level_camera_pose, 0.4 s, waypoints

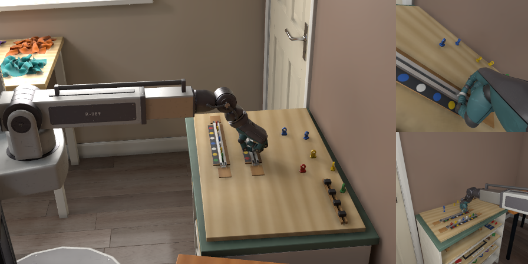R 152 986 1562, -9 100 2, 100 9 -4, 0, tips 17 41 103, 20 54 103, 7 33 71, -8 28 65, -17 31 56. Base. Camera 1793, -2 50 87, 100 3 0
R538746641491600502600509496000t500500500i500500500m500500500r500500500l500500500 B500500500

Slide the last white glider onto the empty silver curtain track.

R537747657491600502600509496000t505528473i507474472m500500501r500500499l500500501
